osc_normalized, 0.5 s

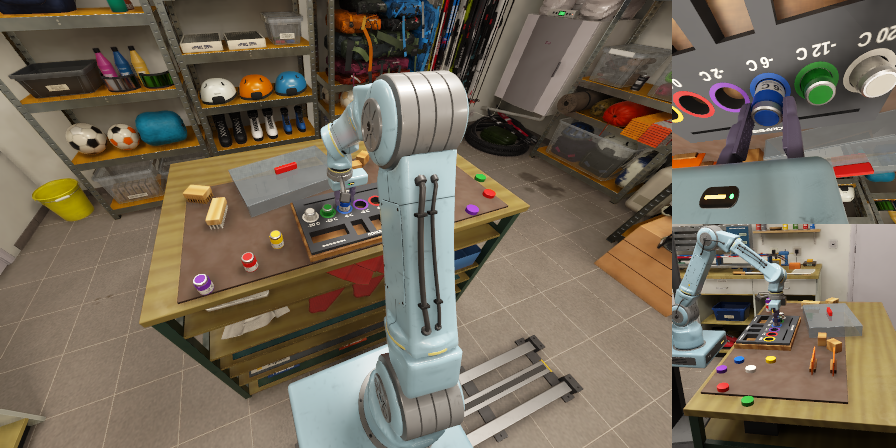R 543 -48 73, 0 0 -100, 0 100 0, 33. Base. Camera 16 157 544, 66 -24 -71, -35 -94 0

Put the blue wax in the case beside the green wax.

[0.000, -0.001, -0.072, 0.000, 0.000, 0.000, 0.16, 0.000, 0.000, 0.000]
